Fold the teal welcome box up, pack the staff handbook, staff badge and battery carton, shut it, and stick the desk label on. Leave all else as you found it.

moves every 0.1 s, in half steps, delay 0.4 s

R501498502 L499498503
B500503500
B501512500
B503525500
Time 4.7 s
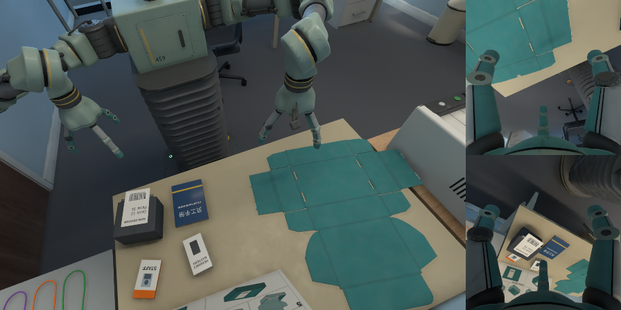C554 R398622358500600500594500534142t500418647i571541647m429541647e332585369 L531618355500600500406500466142t500582647i571459647m429459647e547564424

B505538500
B506550500
B507559500
L504498505 B508566500
B508569500
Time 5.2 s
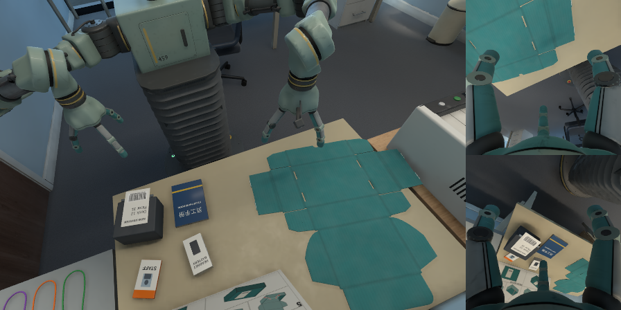C554 R400622358501600500594499534142t500418647i571541647m429541647e337586370 L534618356501600500406501466142t500582647i571459647m429459647e551564425

B508571500
B508569500
B507565500
B507559501
B506550501
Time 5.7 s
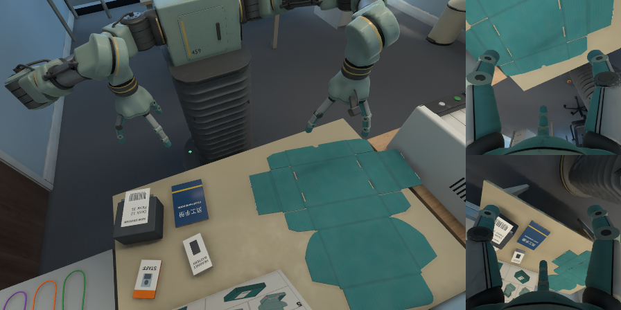C554 R434622366500600500594500534142t500418647i571541647m429541647e365585376 L568619364500600500406500466142t500582647i571459647m429459647e580564432

R494498502 B505539500
B503526500
B501513500
hold
hold
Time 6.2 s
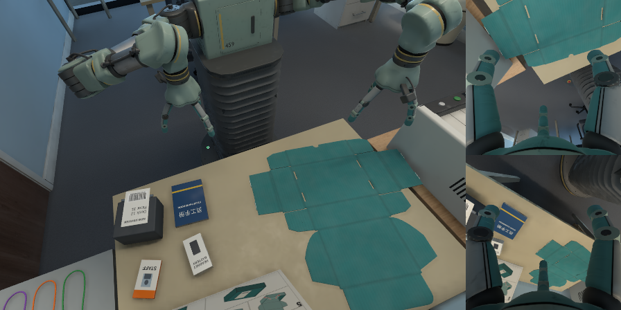C554 R461621373500600500594500535142t500418647i571541647m429541647e395586383 L595619371500600500406500466142t500582647i571459647m429459647e610564439

L496496501
hold
hold
hold
hold
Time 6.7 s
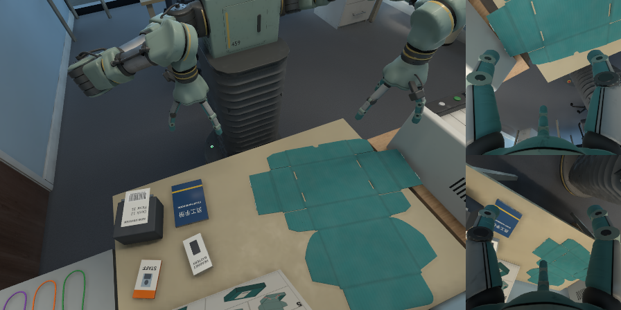C554 R466622374500600500594500534142t500418647i571541647m429541647e401586386 L600618372500600500406500466142t500582647i571459647m429459647e617563441

hold
hold
Lt500488505i494503503m506503503
Lt500456511i480510508m519511508
Lt500426504i459520510m539523510
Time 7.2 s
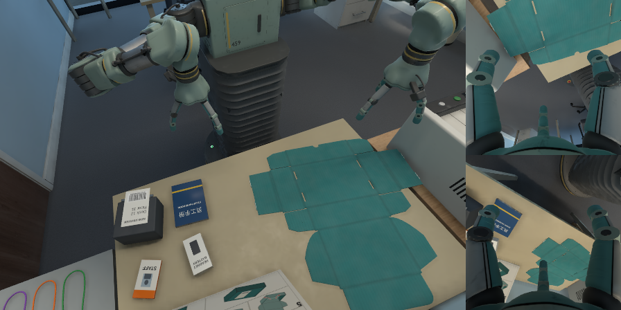C554 R467622374500600500594500535142t500418647i571541647m429541647e402586385 L601618372500600500406500466142t500582647i571459647m429459647e617564441

Lt500409484i452523506m546527506
Lt500432476i465517502m533520502
Li482509499
Li493504499
Li493504497m507504497
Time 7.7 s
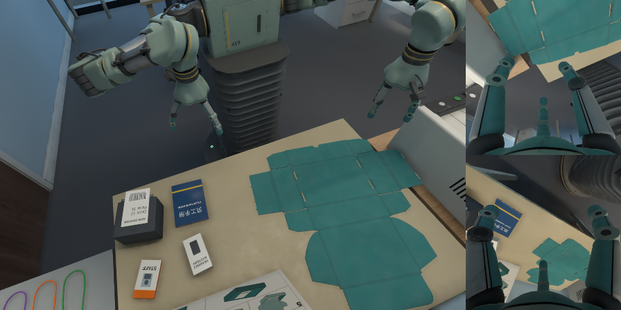C554 R467622374500600500594500534142t500418647i571541647m429541647e402586385 L601618372500600500406500466068t500522656i544472656m455474656e617564441

Lt500505503i491507488m510505488
Lt500521511i494507471m508504471
Lt500528513i503502462m499499462
Lt500519508i508498469m493496469
Lt500515507
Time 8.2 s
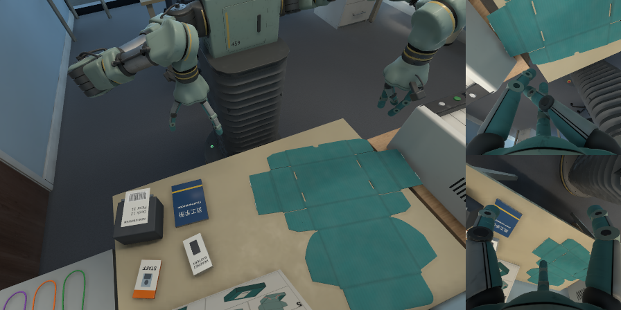C554 R467622374500600500594500534142t500418647i571541647m429541647e402586385 L601618372500600500406500466032t500470634i516486655m481490656e617564441

Lt500509504i502498490m498497490
Lt500505502i502499495m498498495
hold
Rt500512505i495497503m505497503 Lt500501500i501499499
Rt500544510i483492507m516491507
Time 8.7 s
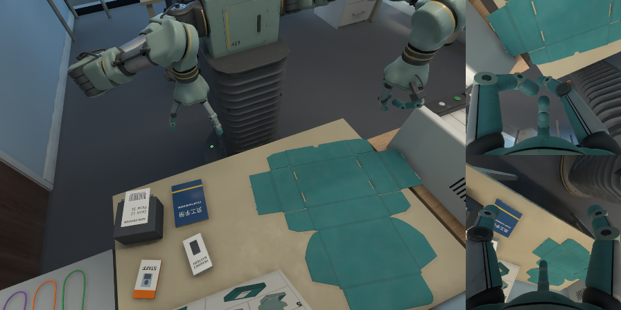C554 R467622374500600500594500534142t500418647i571541647m429541647e402586385 L601618372500600500406500466009t500496645i514492612m485492612e617564441

Rt500574504i463482510m535479510
Rt500590484i453477507m545473507
Rt500568476i458479502m540476502
Rt500536481
Ri491496499m508495499
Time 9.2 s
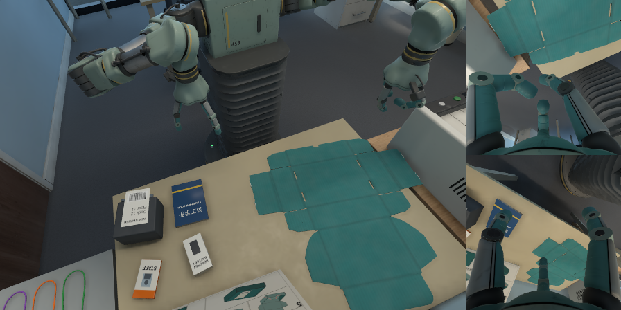C554 R467622374500600500594500534113t500448656i561536652m439535652e402586385 L601618372500600500406500466009t500500647i516490608m484490608e617564441

Ri496497497m503498498
Rt500491506i496495489m506497489
Rt500480510i498495470m505498470
Rt500473513i504499460m498502459
Rt500484506i506501465m494504468
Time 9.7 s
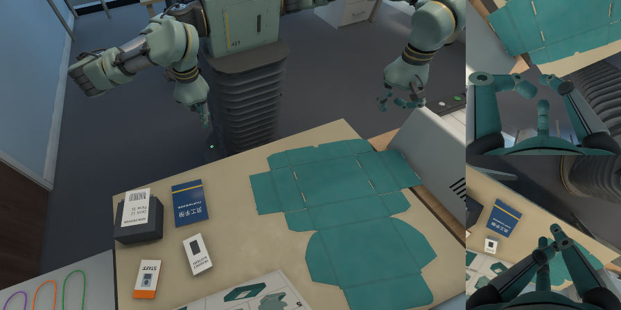C554 R467622374500600500594500534030t500529634i515514656m482509656e402586385 L601618372500600500406500466009t500500647i516490608m484490608e617564441

Rt500488506i503503482m497504482
Rt500492503i503502493m497503495
Rt500495501i503502497m498502497
Rt500496501m499501496
hold
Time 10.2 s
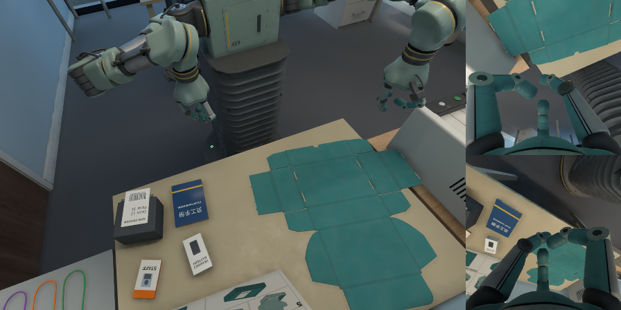C554 R467622374500600500594500535009t500506645i513507612m486508614e402586385 L601618372500600500406500466009t500500647i516490608m484490608e617564441

L498500501
L494504500499502503500
L490508497498504505500
L485510494494508506500e499506496
L480514492492508509500e499506496
L473516490491510511500e499506498
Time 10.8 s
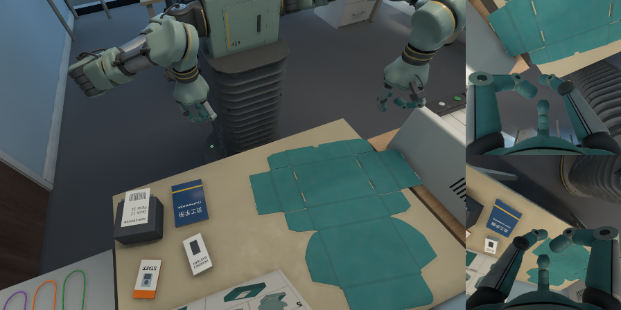C554 R467622374500600500594500534010t500500647i517509608m484510608e402586385 L601618372500600500406500466009t500500647i516490608m484490608e617564441

L469520489490510514500e501510496
L464522487489512517500e503514497
L457524485486512520500e505518496
L450524483484512522500e503514497
L445524481483512525500e503518497
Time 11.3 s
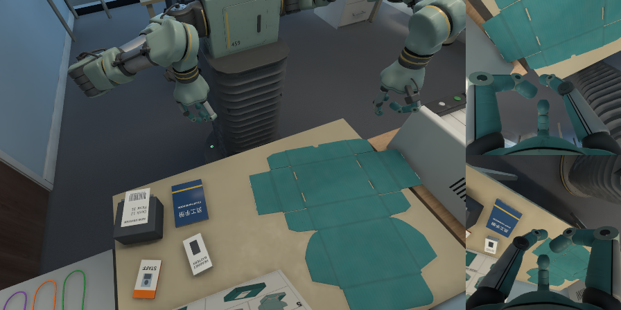C554 R467622374500600500594500534010t500500647i517509608m484510608e402586385 L598621370496600497405495470009t500500647i516490608m484490608e617564441

L438524479482510527500e503518497
L433522478479508532500e506520498
L427520478478506535500e508524499
L425518479477502537500e508524499
L423514478478500539500e509526501
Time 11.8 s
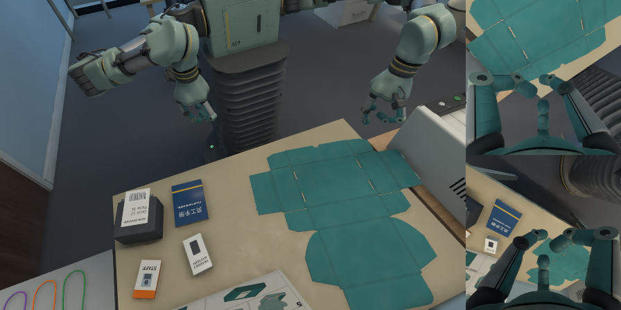C554 R467622374500600500594500534010t500500647i517509608m484510608e402586385 L589626366483598489404481479009t500500647i516490608m484490608e618567441

L422508476477496544500e506522498
L421500474478490546500e509528501
L425494473478484548500e509528501
L431488471480478551500e509530501
L436480467480472553500e510530503
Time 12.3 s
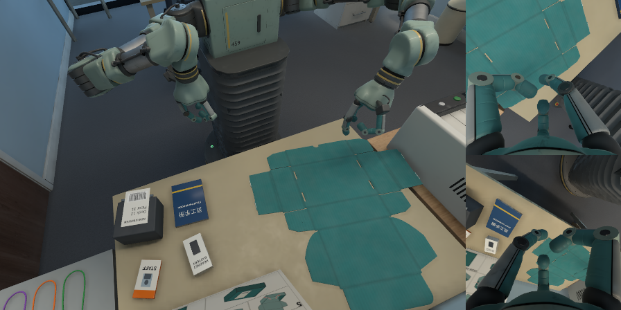C554 R467622374500600500594500535010t500500647i517509608m484510608e402586385 L574630361461589477411457487009t500500647i516490608m484490608e620570442

L443472464483464556500e510532503
L452462459487458560500e510534503
L462452456492450564500e506534498
L471446453498444568500e506536500
L483438451504440575500e503534497
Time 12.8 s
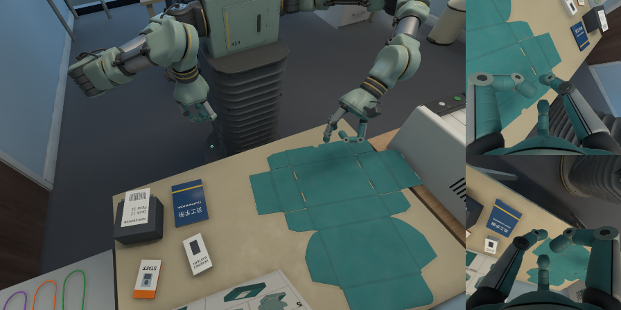C554 R467622374500600500594500534010t500500647i517509608m484510608e402586385 L559629354439568460430429487009t500500647i516490608m484490608e622574442

L496432451509436582500
L509430452515432588500
L521432457521430592500
L533438461527430597500
L544448468529432598500e501540497
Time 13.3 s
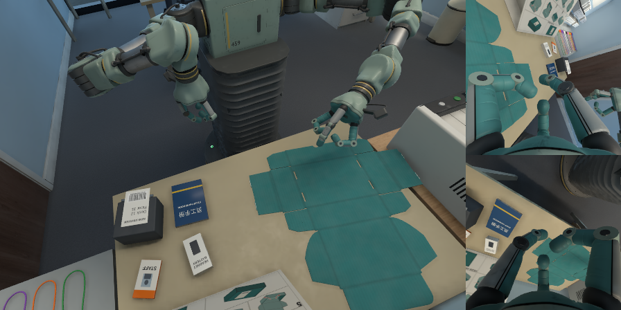C554 R467622374500600500594500534010t500500647i517509608m484510608e402586385 L551620345433538436473407474009t500500647i516490608m484490608e623579443

L551462476532434599500e499536496
L557478487534436598500e498536494
L561494498535436596500e499536496
L560508509537438591500e496536495
L557520519537440584500
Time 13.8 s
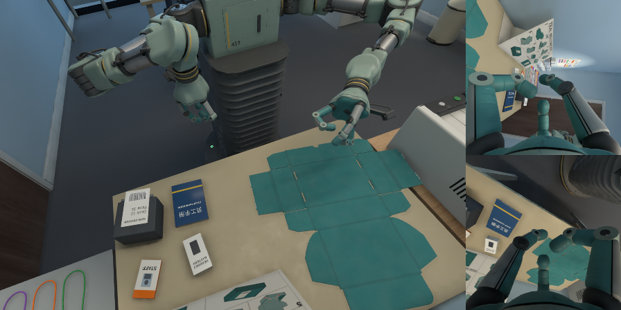C554 R467622374500600500594500534010t500500647i517509608m484510608e402586385 L556606335454513412544418464009t500500647i516490608m484490608e624586443

L554532528537442578500
L549540538539444571500
L543548546539448565500e497524499
L535552553541450558500e497524499
L528554558541454552500e494520496
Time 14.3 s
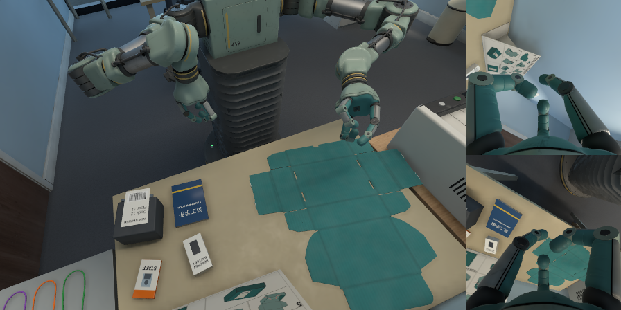C554 R467622374500600500594500534010t500500647i517509608m484510608e402586385 L568606334486517402594472482009t500500647i516490608m484490608e624593443

L521552562540458543500e494516496
L516550564539462535500e494508494
L511544564537468528500e494502494
L506540561535474522500e496498495
L503536558533478516500e496498495
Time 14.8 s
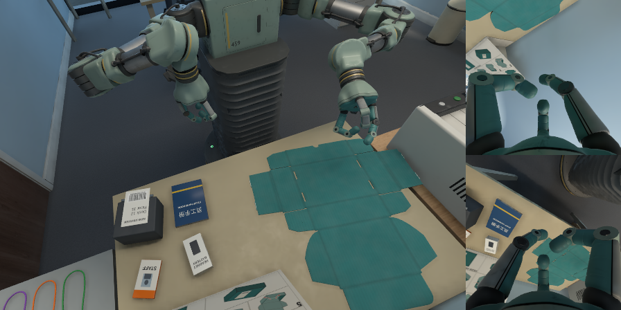C554 R467622374500600500594500535010t500500647i517509608m484510608e402586385 L576615341506538408598513512009t500500647i516490608m484490608e624597443

L502530556532482512500e493494492
L501524552529484509500e493494492
L500520549526486508500e493492492
L500516544523488505500e496496495
L499512540520490504500e496496495
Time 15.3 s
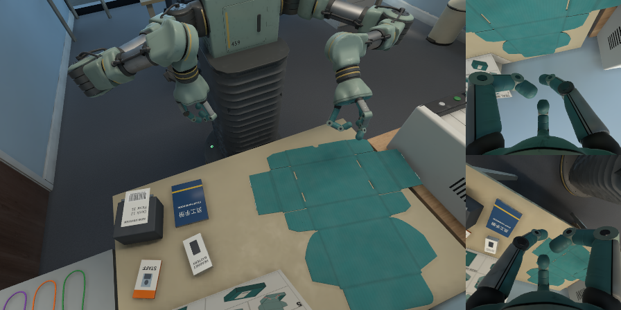C554 R467622374500600500594500534010t500500647i517509608m484510608e402586385 L579626354516564425587527541009t500500647i516490608m484490608e624598443

L499510534518494502500e496496495
L500508530516494503500e496496495
L500506523511496502500
L499502517509496501500
L500500513
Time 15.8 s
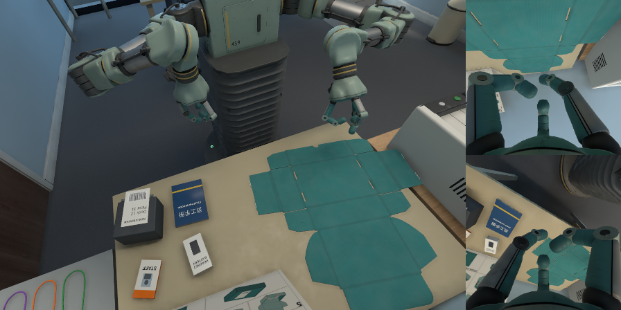C554 R467622374500600500594500535010t500500647i517509608m484510608e402585385 L579631364518577439581523554009t500500647i516490608m484490608e623597442

hold
hold
hold
hold
hold
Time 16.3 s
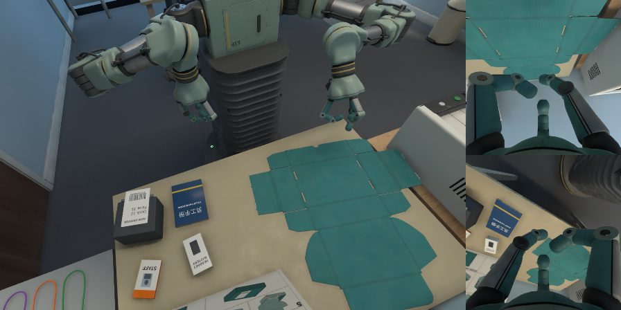C554 R467622374500600500594500534010t500500647i517509608m484510608e402586385 L579632368519582446579520558009t500500647i516490608m484490608e623596442

L501496504
L501494504
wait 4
R530514475496508493500 L536514481
R561532450489514487500 L571528459
R589548425485520480500 L602544440
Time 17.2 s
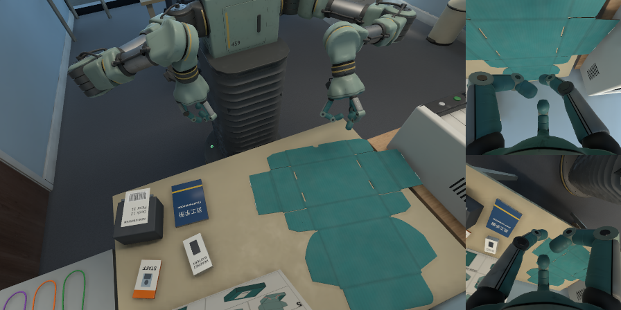C554 R467622374500600500594500535010t500500647i517509608m484510608e402586385 L579632369519582446579520558009t500500647i516490608m484490608e623595442

R600554415484522478500 L614550431
R600554415483524476500 L618550430
R597552414483524476500 L618550432
R598552416481524475500 L617548433
R597552414481524475500 L614548431
R600554415481524475500 L614550431
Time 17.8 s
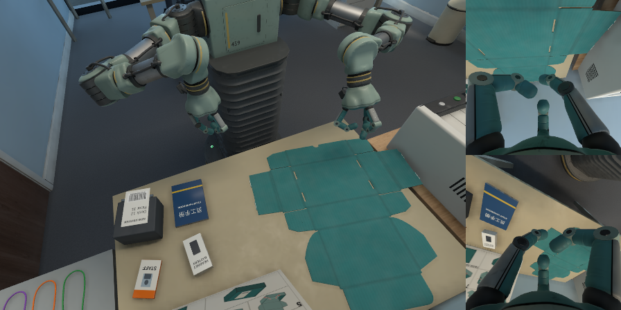C554 R476627366506600495596495528010t500500647i517509608m484510608e408592381 L589636362519582446579520558009t500500647i516490608m484490608e625602445

R599554413481524477500 L611552428
R598556416481524477500e573560490 L593556420
R596554416481524477500e573552492 L569558411
R594554417481524477500 L537546430
R594554415481524475500 L516526459
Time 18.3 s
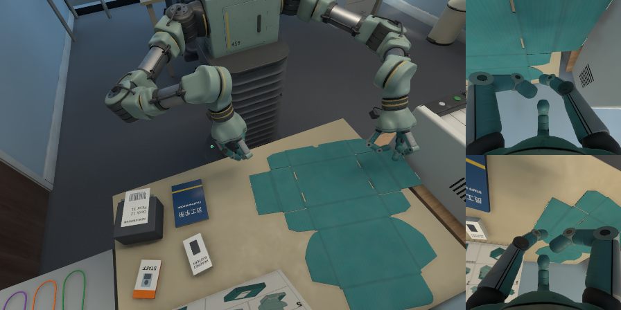C554 R498638347521596481597481512010t500500647i517509608m484510608e421604377 L614648347519582446579520558009t500500647i516490608m484490608e624609445

R580560407481524475500
R563562405481522477500 L499498498
R536550426485518482500
R516530454
R504510482
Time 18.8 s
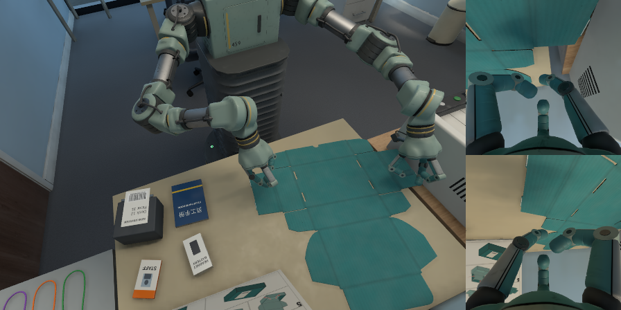C554 R517650330531589467594467500010t500500647i517509608m484510608e435615375 L628658332519582446579520558009t500500647i516490608m484490608e614611435

hold
hold
R499496503500500500500
hold
hold
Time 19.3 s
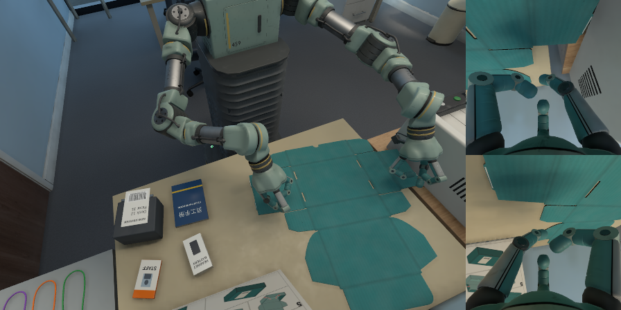C554 R525659316536582456590456493010t500500647i517509608m484510608e444624377 L628659332519582446579520558009t500500647i516490608m484490608e614612435

L495496504
hold
hold
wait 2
R501516502 L499516503
R501534502 L499534504
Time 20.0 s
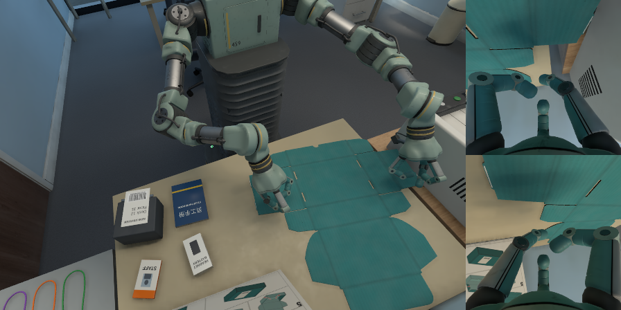C554 R525659316536582456590456493010t500500647i517509608m484510608e444624377 L628658332519582446579520558009t500500647i516490608m484490608e614612435

R501552502 L498552505
R498556501 L498556505
R499550503 L497546503
R499538503 L497538503
R499530504 L497526503
R499522504 L496524506
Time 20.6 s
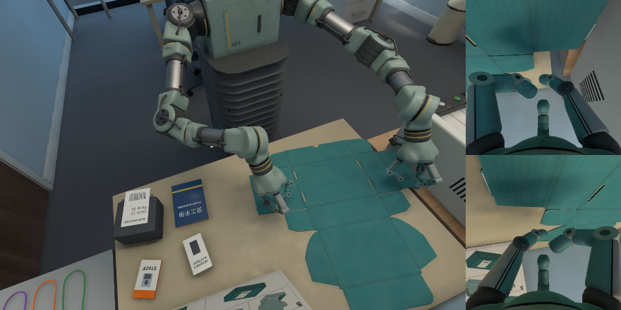C554 R526663316536582456590456493010t500500647i517509608m484510608e445626378 L628663332519582446579520558009t500500647i516490608m484490608e613614435

R499516504
hold
L497504503
L497504503
Rt500498501 Lt500502501
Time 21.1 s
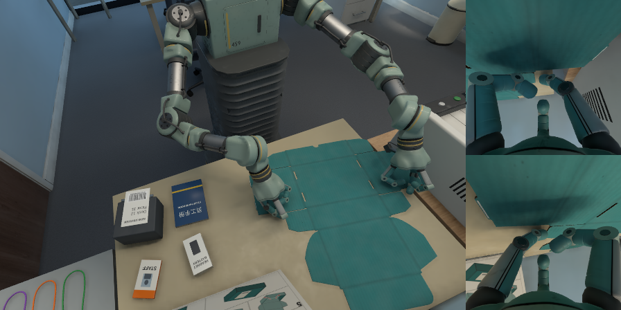C554 R526671316536582456590456493010t500500647i517509608m484510608e445631380 L628671332519582446579520558009t500500647i516490608m484490608e611618435

Lt500503502
Rt500497501
Rt500497502 Lt500504502
R503500508t500496502 L494502506
R508498516 L488502515t500504502
R505500526t500496502 L480502528
R494500532 L474502541501498504500t500504502
R479500532500498500500 L468502553501496508500t500504503
R468500536t500496502 L463502564499496511500
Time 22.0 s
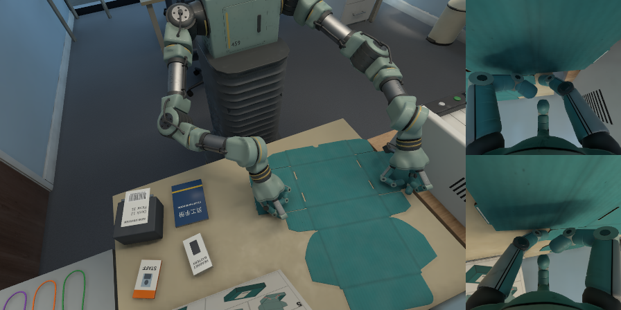C554 R526672316536582455590456493010t500501646i517509608m484510608e445632380 L628672332519582445579520558010t500499646i516490608m484490608e611618435

R459500540 L456502574500496513500t500504503
R455500543t500496502 L450504583498496513500t500505502
R450500547501498502500 L444504589499494515500
R449502549 L441504594499494517500
R448502552 L438504597499494517500
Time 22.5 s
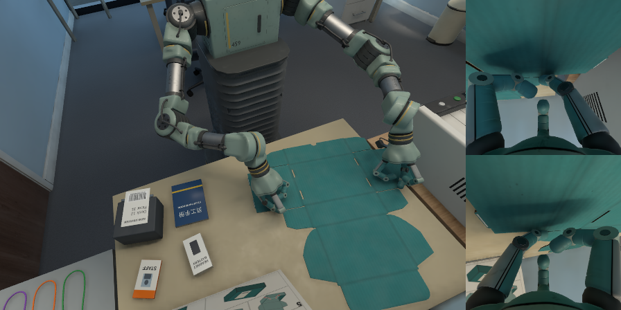C554 R525672320537582455589456493010t500501646i517509608m484510608e441633381 L624671337518582445578522559010t500499646i516490608m484490608e617620442

R447502554502498499500 L438504597499494517500
R447502554502498499500e438500521 L438504597498494518500
R449502554 L437504595498494518500
R452502550t500497502 L440504590499494517500
R455502547500498500500 L442504585499494517500
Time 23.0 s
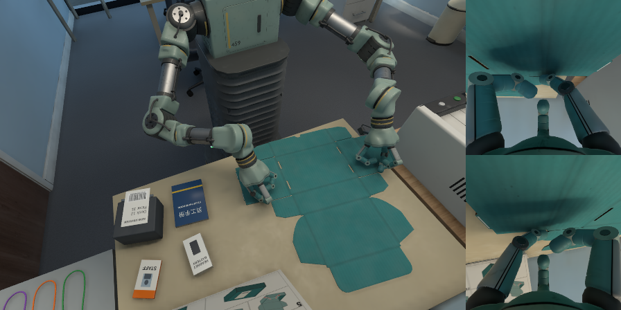C554 R515672330537582456590456494010t500500647i517509608m484510608e430635384 L613671355512582444573531561009t500500647i516490608m484490608e626624455

R460502543 L448504577501494515500
R464502538 L454504569500496513500
R472494529503498501500 L465498552
R482484515t500496502 L481486532500498506500
R489474506 L493476517
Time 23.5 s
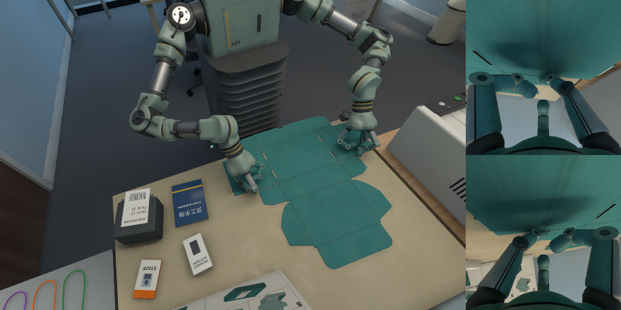C554 R507672338538582456590456495010t500500647i517509608m484510608e418635389 L602671371506582443567539563009t500500647i516490608m484490608e631625468

R496470499 L500470506t500503502
R498472501t500502499 L501472502t500499500
L499482503t500497498
Rt500503498 Lt500497498
Lt500498499
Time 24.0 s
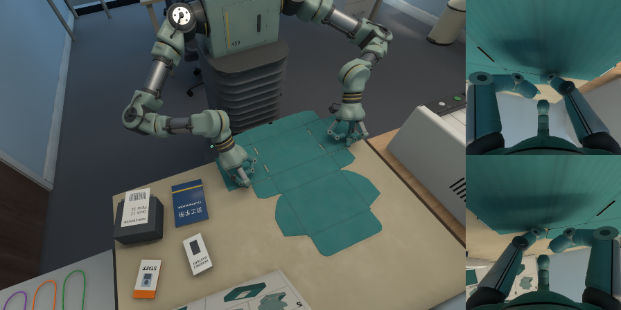C554 R501670344538582457590456496011t500497648i517509608m484510608e413633391 L595670381502582443562544565011t500503648i516490608m484490608e633625473

hold
hold
hold
hold
R499496503 L500496500
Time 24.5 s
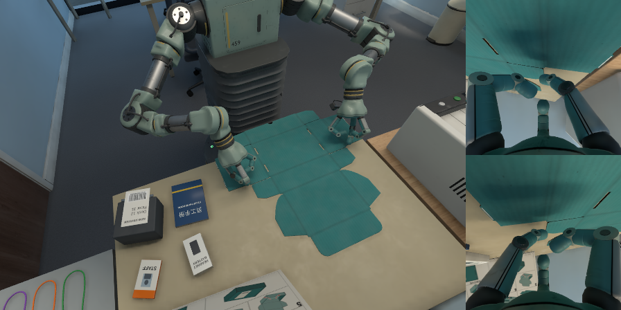C554 R501667344538582457590456496010t500500647i517509608m484510608e413632390 L595667381502582443562544565010t500501647i516490608m484490608e634624473

hold
hold
R499496503
L499498503
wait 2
R501492502 L499494503
R501482502e501482497 L501482502e501480496
R501464502e501464497 L501464502e501462496
R499444503e501446497 L500444500e501444496
R499430503e501438497 L499430503e500436494
R499430503e501438497 L499430503e500438494
